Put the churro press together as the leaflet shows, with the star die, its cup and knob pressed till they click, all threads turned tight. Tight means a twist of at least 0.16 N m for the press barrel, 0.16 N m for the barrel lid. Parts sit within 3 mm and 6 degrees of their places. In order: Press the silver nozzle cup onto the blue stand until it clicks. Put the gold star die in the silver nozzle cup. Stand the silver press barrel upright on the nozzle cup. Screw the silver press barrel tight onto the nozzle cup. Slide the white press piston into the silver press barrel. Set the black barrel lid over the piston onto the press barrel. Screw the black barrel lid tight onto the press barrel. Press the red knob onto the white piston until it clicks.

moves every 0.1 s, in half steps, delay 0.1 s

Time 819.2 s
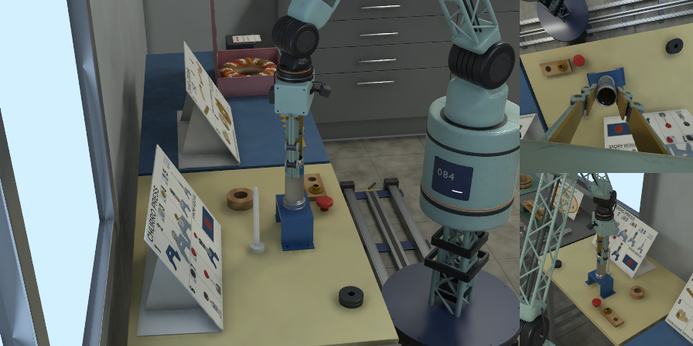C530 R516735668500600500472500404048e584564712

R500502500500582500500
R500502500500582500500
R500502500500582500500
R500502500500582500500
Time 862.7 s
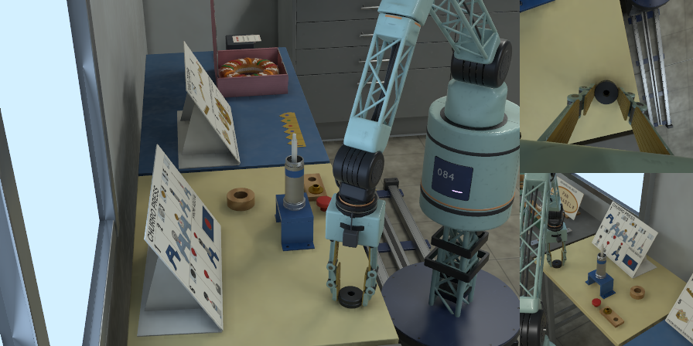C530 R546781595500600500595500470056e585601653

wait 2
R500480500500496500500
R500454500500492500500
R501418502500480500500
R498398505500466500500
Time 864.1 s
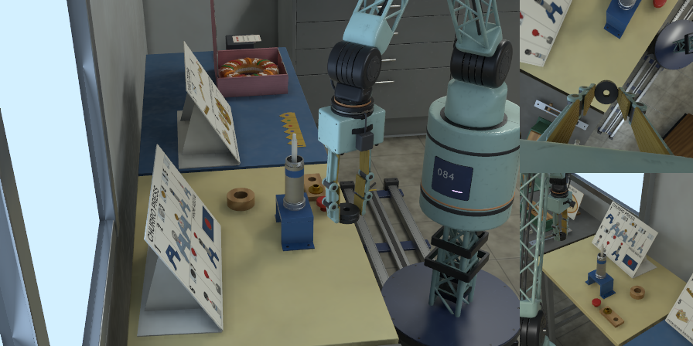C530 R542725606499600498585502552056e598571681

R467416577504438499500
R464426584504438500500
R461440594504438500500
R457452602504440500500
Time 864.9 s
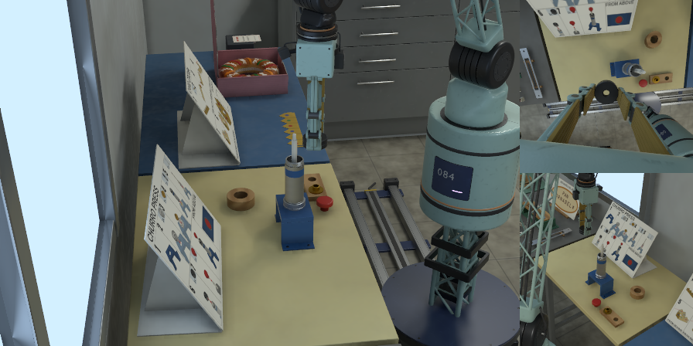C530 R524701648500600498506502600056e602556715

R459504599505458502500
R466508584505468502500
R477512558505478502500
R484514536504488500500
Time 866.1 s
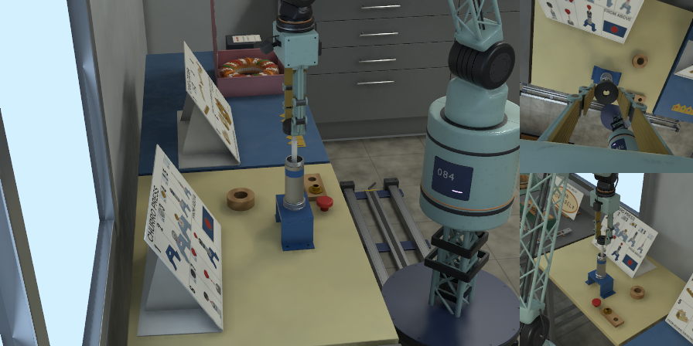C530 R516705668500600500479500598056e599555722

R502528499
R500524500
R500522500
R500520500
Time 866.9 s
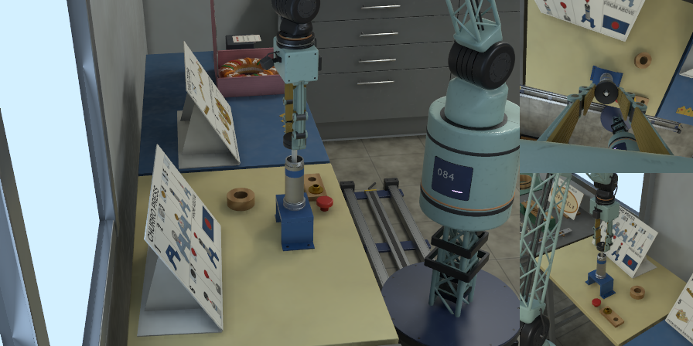C530 R516715668500600500479500598056e594557719

hold
hold
R500522500
R500542500
R499548498
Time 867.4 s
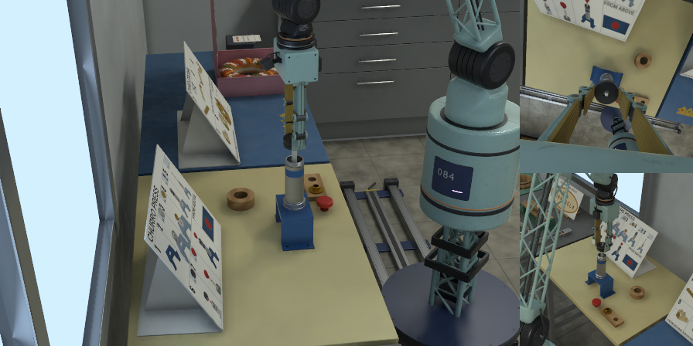C530 R516716668500600500479500598056e593558718

R502536499
R501524502
R500514500
R500506500
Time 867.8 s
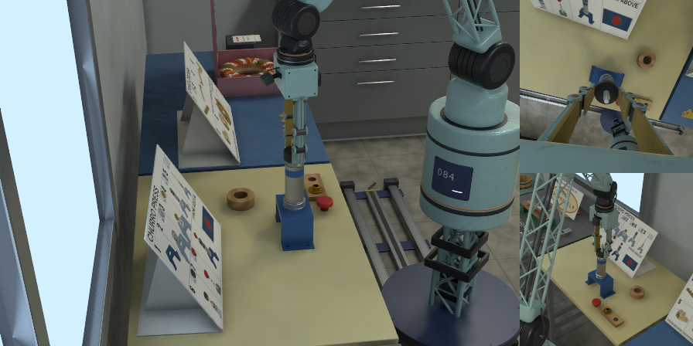C530 R516725668500600500479500598056e589561715

R500506500
hold
R500502500
hold
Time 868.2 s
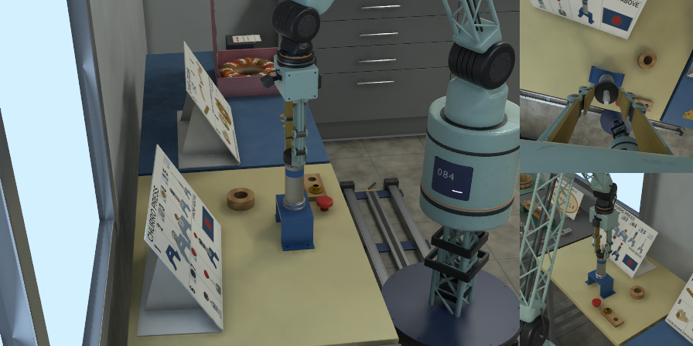C530 R516726668500600500479500598056e589561715

hold
R500502500500534500500
R500502500500568500500
R500502500500580500500
R500502500500580500500
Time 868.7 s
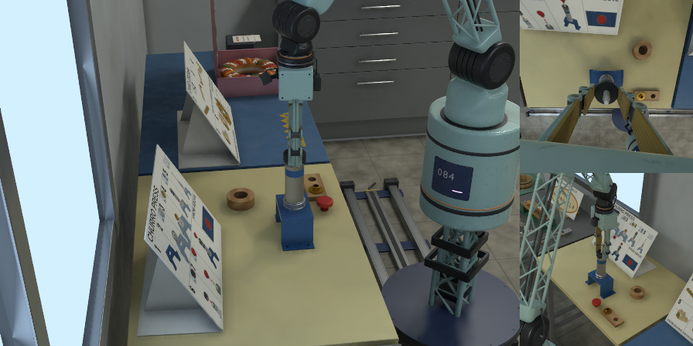C530 R516726668500600500518500598056e589561715

R500502500500582500500
R500502500500582500500
R500502500500582500500
R500502500500580500500
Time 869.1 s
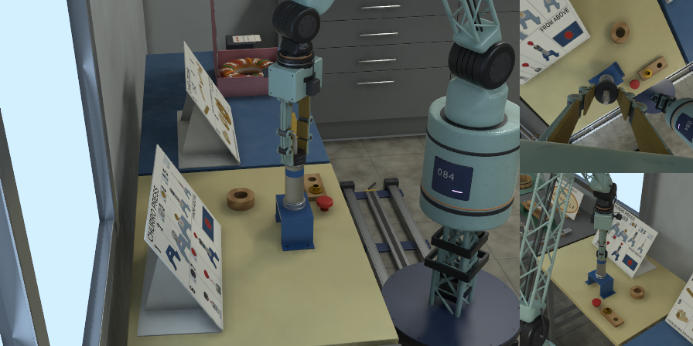C530 R516726668500600500566500575056e589561715

R500502500500580500500
R500502500500582500500
R501502502500582500500
R501502502500580500500
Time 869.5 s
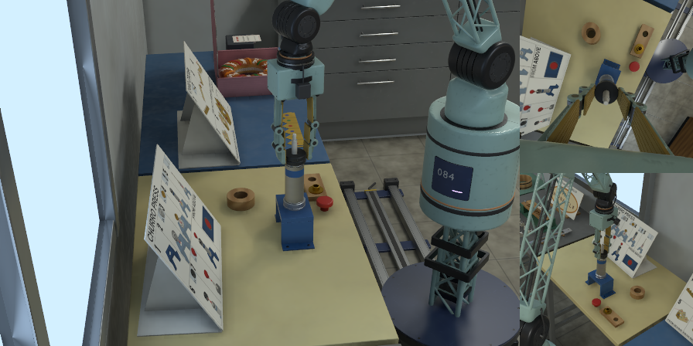C530 R516726668500600500597500524056e589561715

R501502502500580500500
R500502500500582500500
R500502500500582500500
R501502502500582500500
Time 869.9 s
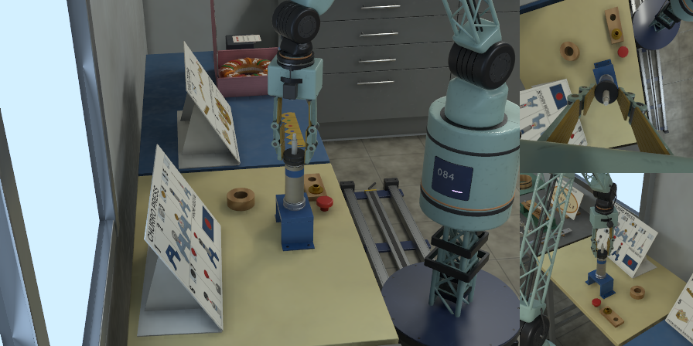C530 R516726668500600500593500464056e589561715

R501502502500580500500
R501502502500580500500
R500502500500580500500
R500502500500580500500
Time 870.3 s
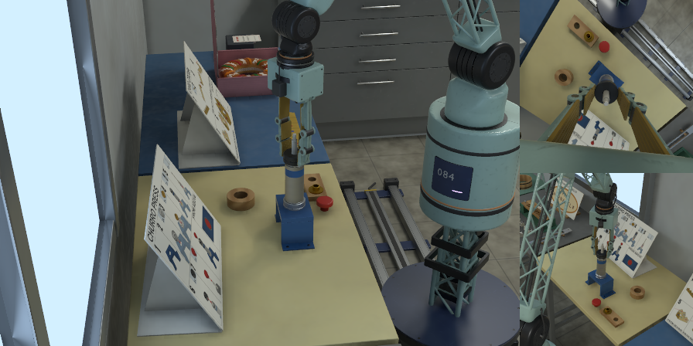C530 R516726668500600500556500417056e589561715

R500502500500580500500
R501502502500580500500
R503502501500582500500
R502502499500582500500
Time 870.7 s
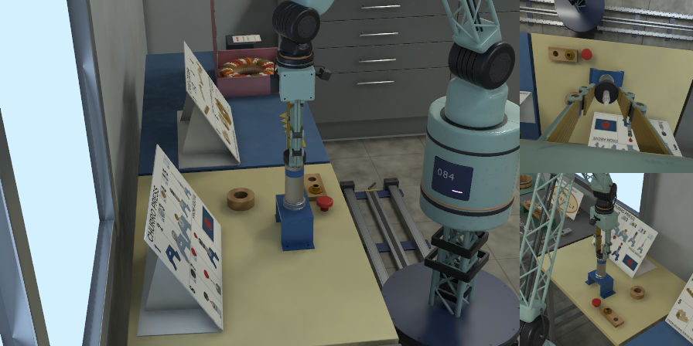C530 R516726668500600500498500400056e589561715

R502502499499580498500
R500502500499578498500
R500502500500580500500
R502502499500580500500
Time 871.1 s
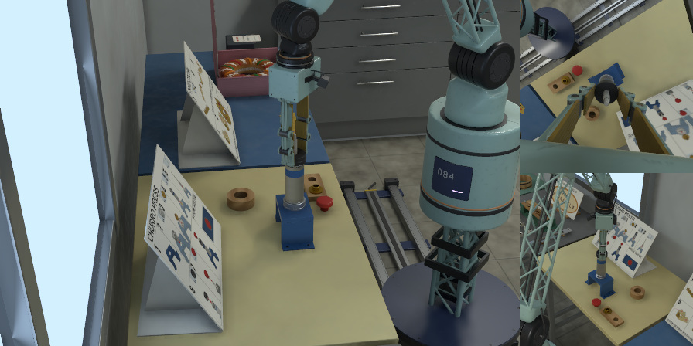C530 R516726668500600500441500419056e588561715

R502502499500580500500
R500502500500580500500
R500502500500580500500
R500502500500580500500
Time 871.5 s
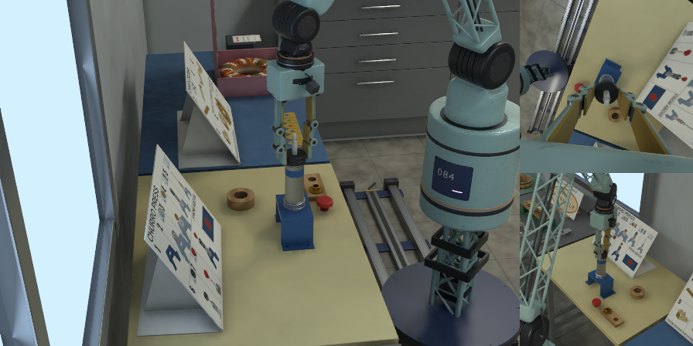C530 R516726668500600500406500467056e588561715

R500502500500582500500
R500502500500582500500
R500502500500580500500
R500502500500578500500
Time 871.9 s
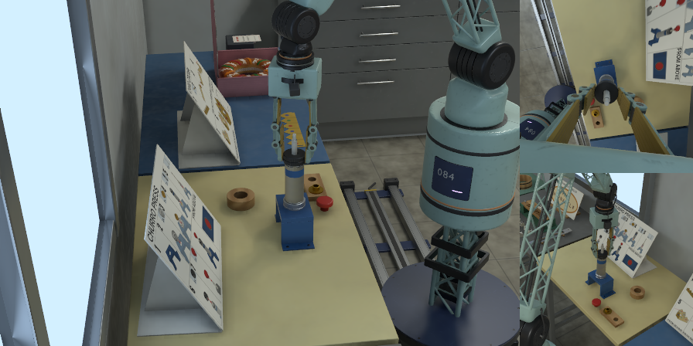C530 R516726668500600500406500535056e588561715

R500502500500580500500
R500502500500572500510
R500502500500540500508
hold
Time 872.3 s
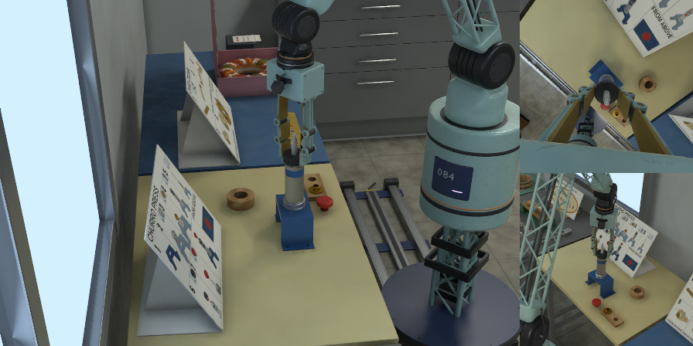C530 R516726668500600500432500574062e588561715

R500500500500500500500
R500500500500490500500
R499500498500458500500
R500500500500430500500
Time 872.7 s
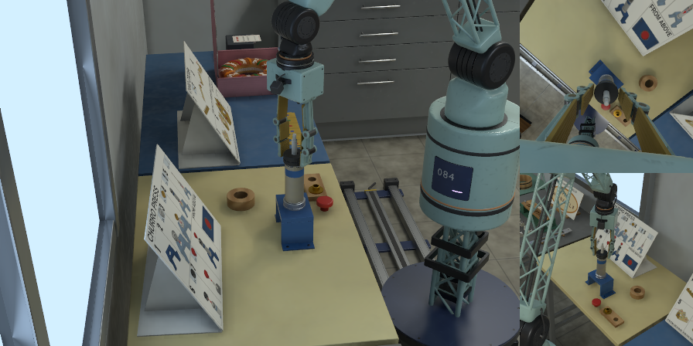C530 R516726668500600500429500570065e588561715

R500500500500420500500
R500500500500420500500
R500500500500420500500
R500500500500420500500
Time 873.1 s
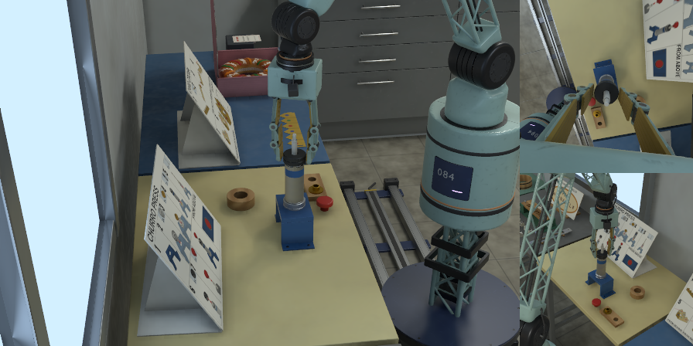C530 R516726668500600500402500518065e588561715

R500500500500418500500
R500500500500420500500
R500500500500420500500
R500500500500420500500
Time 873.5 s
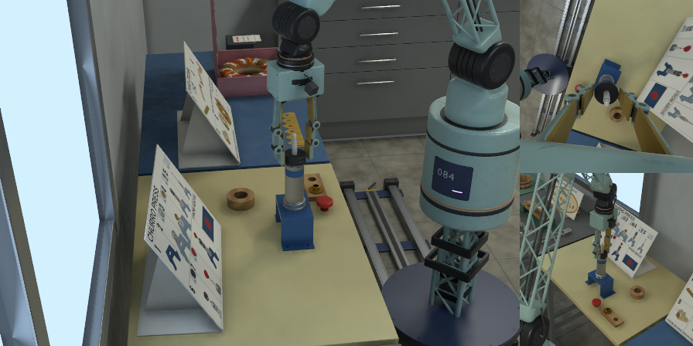C530 R516726668500600500409500458065e588561715

R500500500500420500500
R500500500500420500500
R500500500500420500500
R500500500500420500500
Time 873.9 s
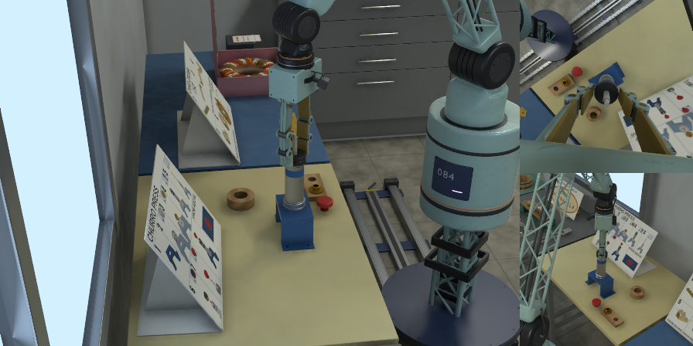C530 R516726668500600500450500413065e588561715

R500500500500420500500
R500500500500420500500
R500500500500420500500
R500500500500420500500
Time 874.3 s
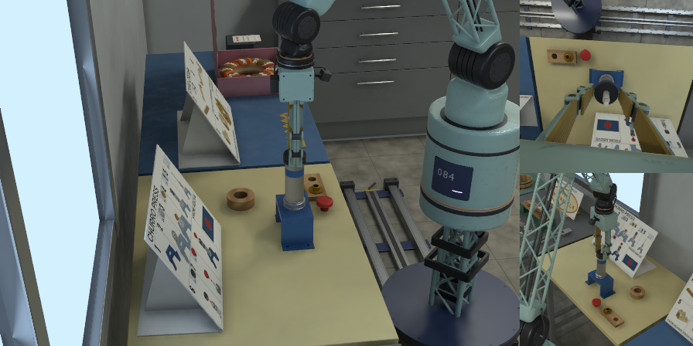C530 R516726668500600500509500400065e588561715

R500500500500420500500
R500500500500420500500
R500500500500420500500
R500500500500420500500
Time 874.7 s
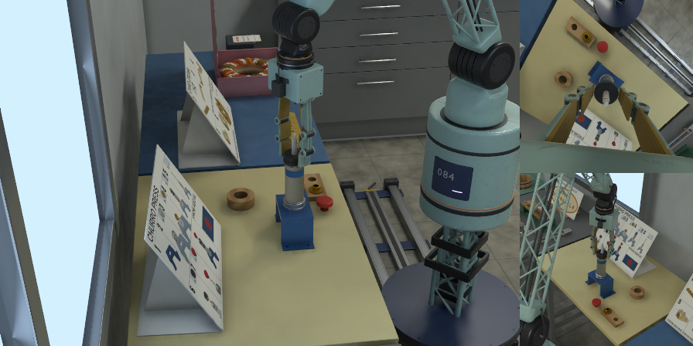C530 R516726668500600500565500424065e588561715

R500500500500420500500
R500500500500418500500
R500500500500420500500
R500500500500420500500
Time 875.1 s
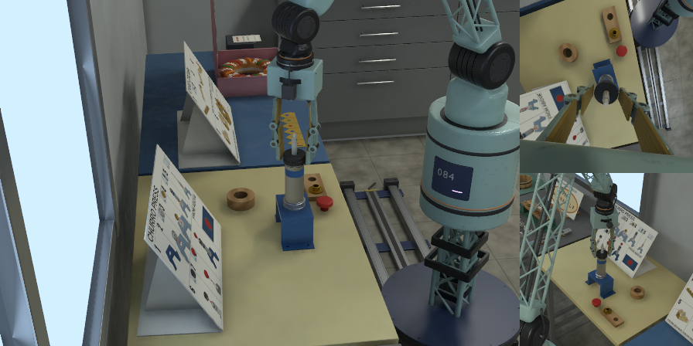C530 R516726668500600500597500475065e588561715

R500500500500420500500
R500500500500420500500
R500500500500420500500
R500500500500420500500
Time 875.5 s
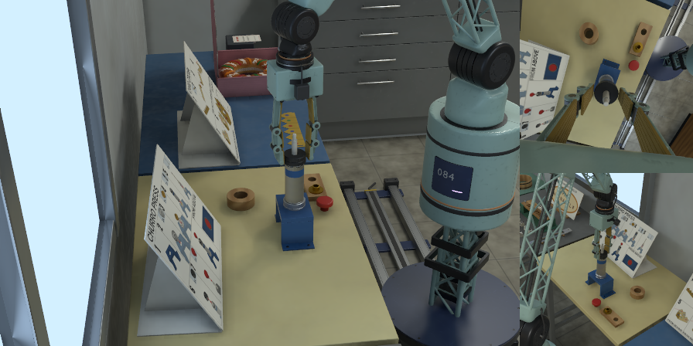C530 R516726668500600500594500535065e588561715

R500500500500420500500
R500500500500420500500
R500500500498420501500
R500500500498420501500
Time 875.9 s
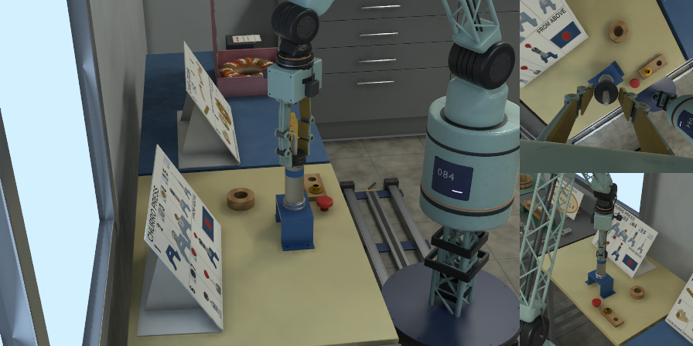C530 R516726668501600500556500583065e588561715

R500500500500420500500
R500500500500420500500
R500500500500420500500
R501500502500420500500
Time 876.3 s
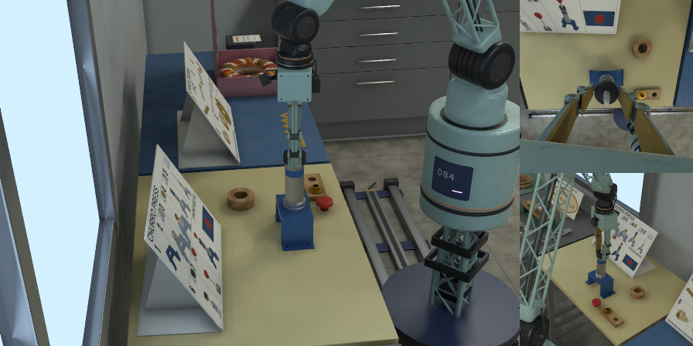C530 R516726668500600500499500600065e588561715

R500500500500430500500
R500500500500460500500
hold
hold
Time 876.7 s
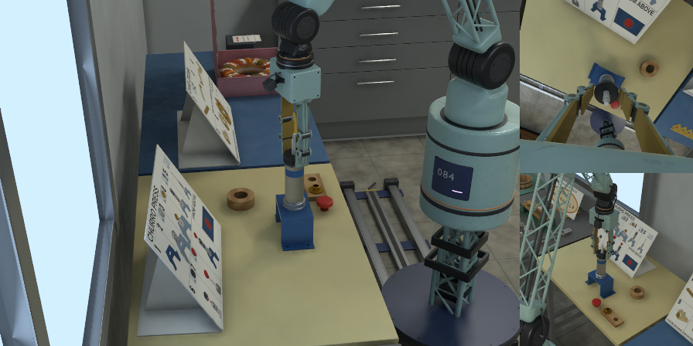C530 R516726668500600500459500591065e588561715

R500500500500502500482
hold
hold
hold
hold
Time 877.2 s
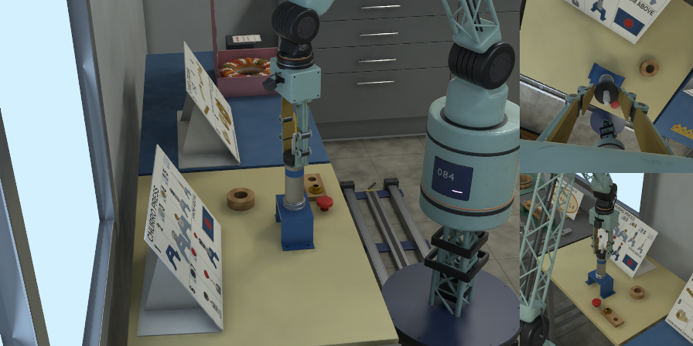C530 R516726668500600500460500591057e588561715

hold
hold
R500500500500524500500
R500500500500558500500
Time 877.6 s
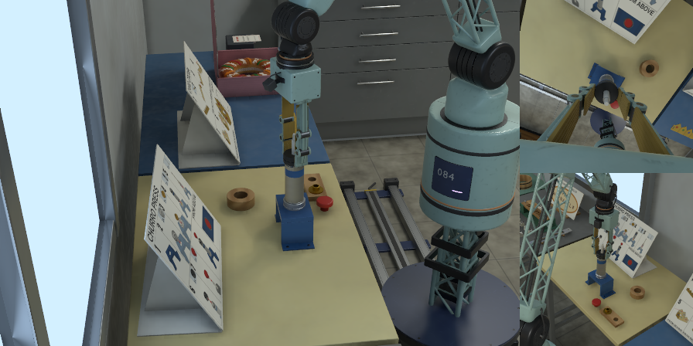C530 R516726668500600500466500594056e588561715

R500500500500576500500
R500500500500580500500
R500500500500580500500
R500500500500580500500
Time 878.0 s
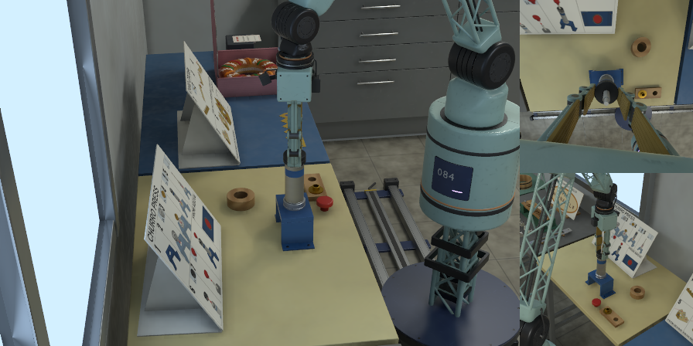C530 R516726668500600500517500599056e588561715

R500500500500580500500
R500500500500580500500
R500500500500580500500
R500500500500580500500
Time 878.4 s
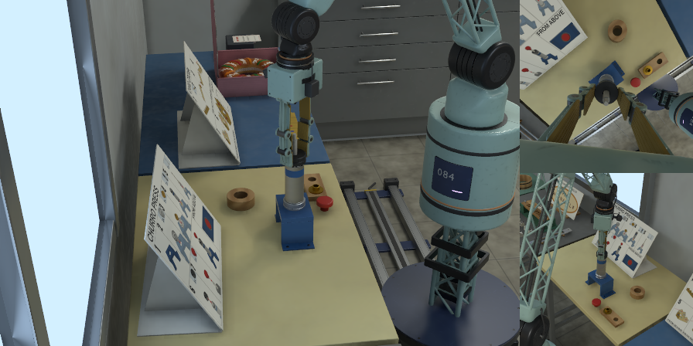C530 R516726668500600500570500571056e588561715

R500500500500582500500
R501500502502580499500
R501500502502580499500
R501500502500580500500
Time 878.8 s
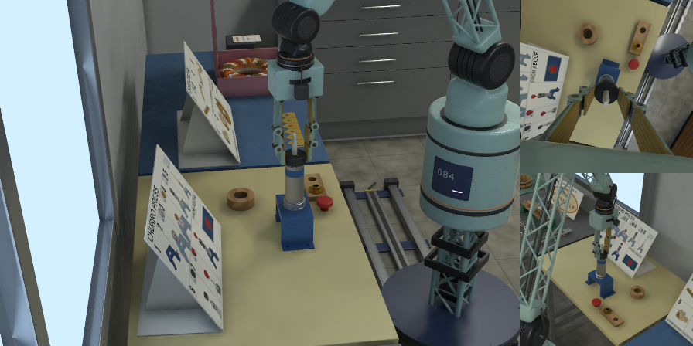C530 R516727668500600500598500518056e588561715

R501500502502582499500
R501500502502580499500
R501500502500580500500
R501500502500580500500
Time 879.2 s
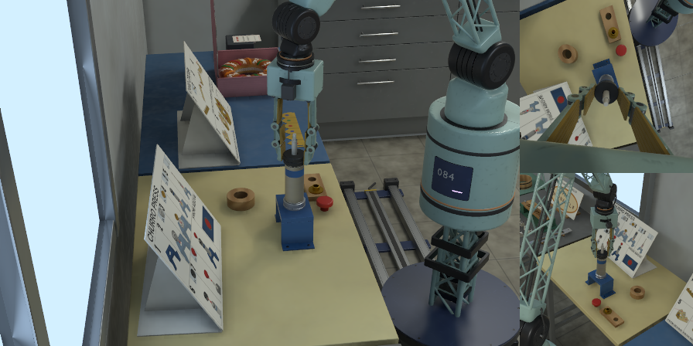C530 R516727668500600500591500458056e588561715

R501500502501580497500
R501500502500580500500
R503500501500580500500
R503500501499580498500
